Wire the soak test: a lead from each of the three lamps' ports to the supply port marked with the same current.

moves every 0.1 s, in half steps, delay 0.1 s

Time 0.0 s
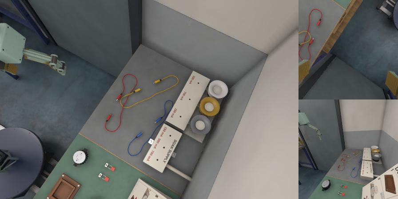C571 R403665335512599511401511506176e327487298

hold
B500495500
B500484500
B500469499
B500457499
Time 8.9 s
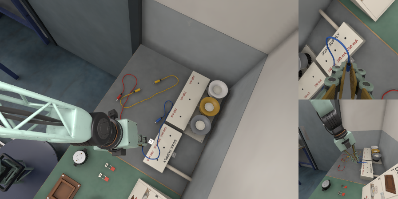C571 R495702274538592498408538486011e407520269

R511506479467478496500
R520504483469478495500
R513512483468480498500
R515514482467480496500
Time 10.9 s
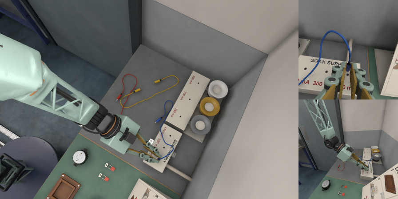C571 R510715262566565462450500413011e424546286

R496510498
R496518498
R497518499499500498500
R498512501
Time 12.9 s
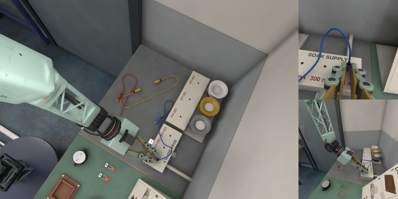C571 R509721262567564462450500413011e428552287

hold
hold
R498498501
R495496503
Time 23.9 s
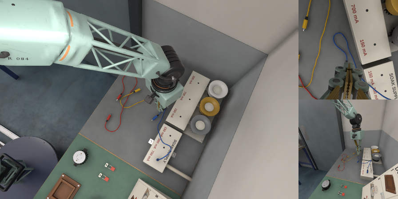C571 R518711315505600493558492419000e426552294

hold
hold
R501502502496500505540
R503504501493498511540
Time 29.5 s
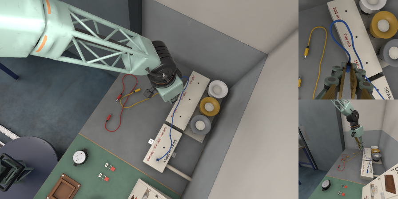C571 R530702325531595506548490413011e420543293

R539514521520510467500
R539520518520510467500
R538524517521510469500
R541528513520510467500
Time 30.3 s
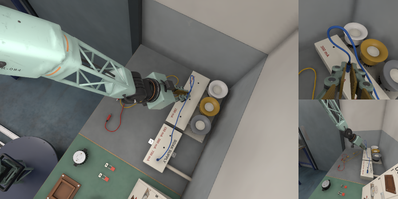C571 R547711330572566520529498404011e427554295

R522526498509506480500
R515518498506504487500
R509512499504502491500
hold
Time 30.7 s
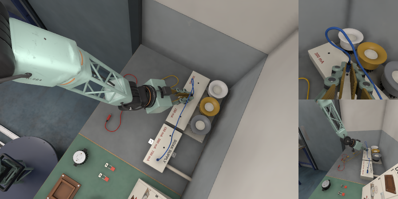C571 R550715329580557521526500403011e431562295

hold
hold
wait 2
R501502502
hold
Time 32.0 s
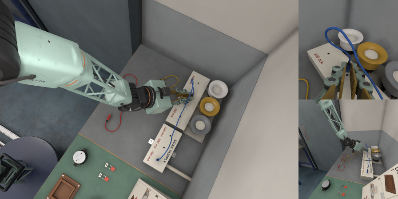C571 R550717329580556521526500403011e432564296

R500512500
R500512500
R500512500
R500514500
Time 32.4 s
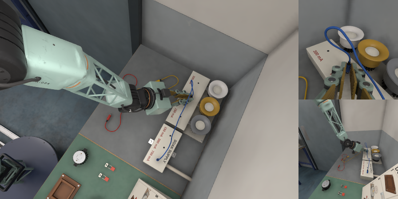C571 R550720329580556521526500403011e433566296

R500520500
R500524500
R500530500
R500528500
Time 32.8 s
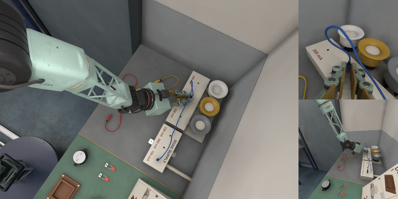C571 R550722329581555522526500403011e434569296

hold
R500514500
R500508500
R500504500
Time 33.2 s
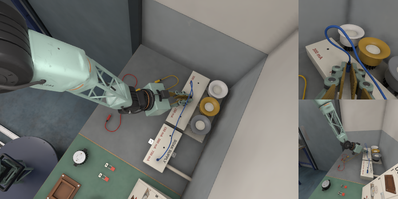C571 R550722329580555522526500403011e434568296

R500500500
R500498500
hold
hold
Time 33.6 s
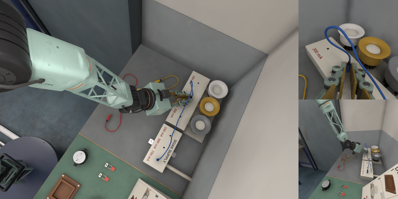C571 R550722329580557521526500403011e434568296

hold
R500498500500500500513
hold
hold
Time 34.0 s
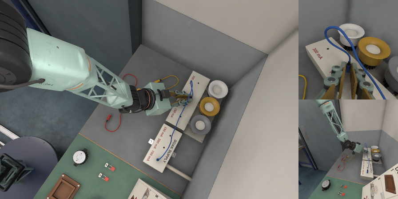C571 R550721329580556521526500403024e434568296

hold
hold
R492496498
R484488496
R468474494499500503500
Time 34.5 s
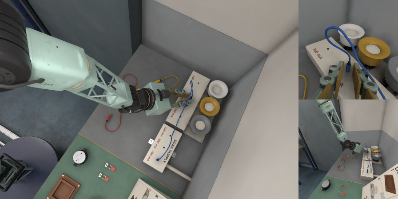C571 R549721329580556521526500403024e433566296

R452464494499500505500
R432454497496498509500
R422452498494498513500
R416452504491496520500
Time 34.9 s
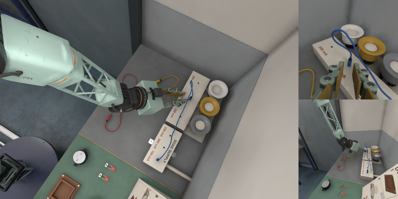C571 R537713328577560521527500404024e425551296

R413458511491494527520
R411464515488492531500
R411470519488490531500
R411480526488490531500
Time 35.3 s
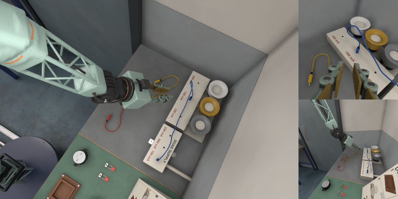C571 R518704330565573520532497405037e412534296

R410490529488490531500
R411502535490488530500
R415514538490488530500
R429530534492488529500
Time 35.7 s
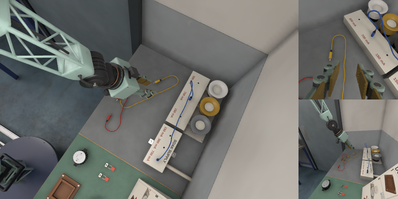C571 R499702337548586518540497408044e404527300

R444540534492490526500
R459546529491492524500
R472552524492494521500
R488548514494496518500
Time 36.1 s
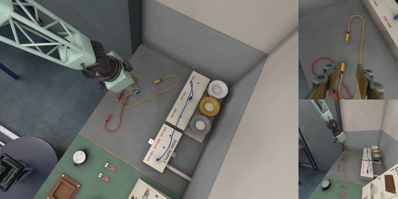C571 R487711343531594515546498411044e407532306

R498536508497496511500
R499520503499498505500
hold
R498502501501500502500
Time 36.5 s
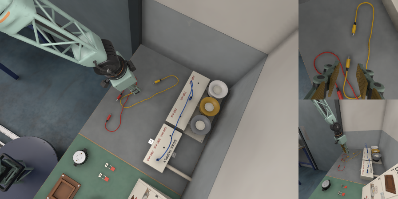C571 R487718344524596513548499412044e410536307

hold
hold
R505508501500500500474
R512516504
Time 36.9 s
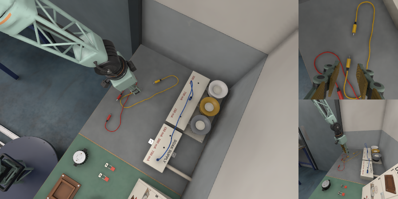C571 R487718344524596513548500412044e410537307

R520532509
R522542510502502499500
R519548507
R509544504
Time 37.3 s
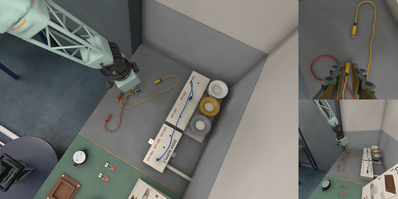C571 R491726346523596513547501412018e416545309

R504530502
R500518500
R501506497499502498500
R501502495
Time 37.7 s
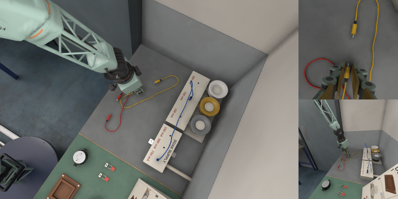C571 R492732346524596513547500412018e417548310

R502500496500500500500
R501500495
R501502497
R500506500
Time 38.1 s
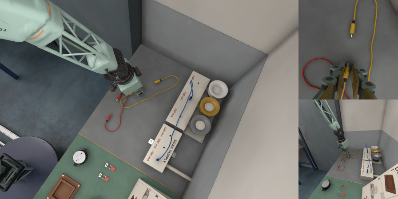C571 R492732345524596513547500411018e418549310

R500508500
R500508500
hold
hold
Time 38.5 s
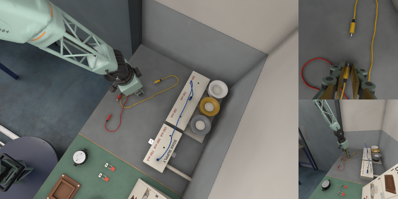C571 R492733345524596513547500411018e418549310

R500502500500508500500
R500502500500514500500
R500502500500510500500
hold
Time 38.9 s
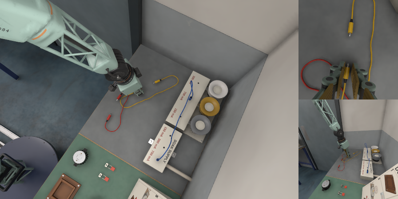C571 R492733345525596512542500409018e418549311

hold
R498502501500500500491
R498502501500500500491
R500502500500500500482
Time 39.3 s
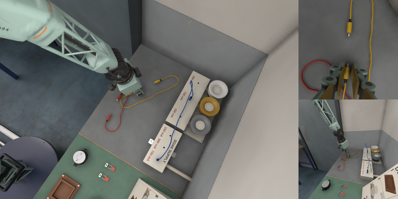C571 R492733345525596511540500409016e418549311

hold
hold
hold
R500500500
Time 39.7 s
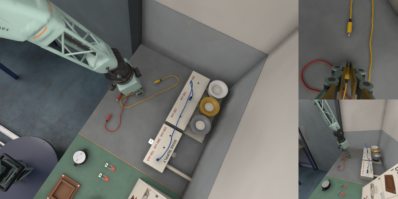C571 R492734345525596511540500408011e418550311

R500492500
R498484501500498500500
R495478508500488500500
R490480515500478500500
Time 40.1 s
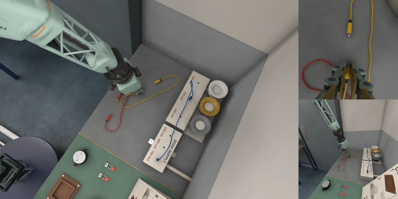C571 R492731345525596512542500409011e417547311

R489486516500472500500
R489496516500472500500
R490500518501472502500
R488500519501472502500
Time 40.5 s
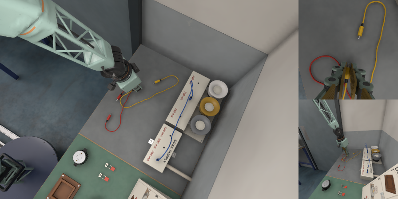C571 R489729349523596516560499420011e416546310

R489498516501472502500
R489500516501472502500
R489500516503472501500
R487500517503472501500
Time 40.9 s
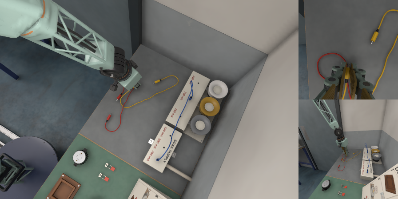C571 R487729353518596520575500434011e416546310

R487500517500472500500
R489500516500470500500
R489500516501472502500
R489500516501472502500
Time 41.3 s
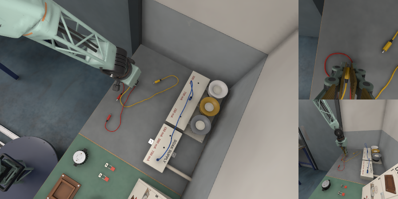C571 R484729356513596524588500452011e417547310

R487508517500472500500
R488514514502474499500
R494518509502484499500
R499518503501494502510
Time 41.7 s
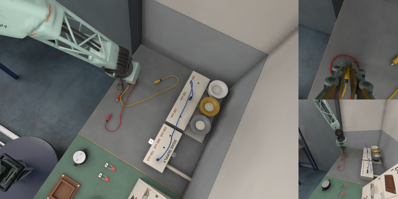C571 R481731360508596526596500470011e418550311

R500512500501500502508
hold
hold
hold
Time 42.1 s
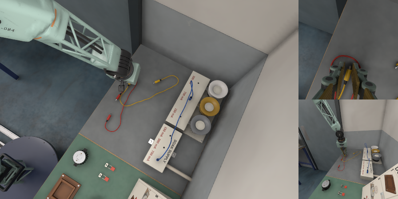C571 R481733360508596527596500471019e419551311

R500502500
hold
hold
hold
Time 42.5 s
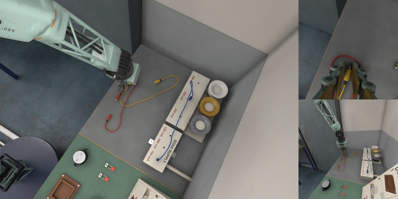C571 R481733360508596527596500471019e419551311

R500494500500500500525
R503488501
R507480500502504503500
R513474499503508510500
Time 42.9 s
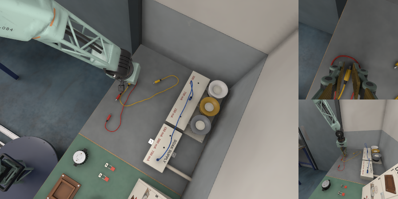C571 R481731360507596527596501471034e418550311

R525470499506514517500
R534470498504518526500
R541474498501520528500
R544476499497522530500
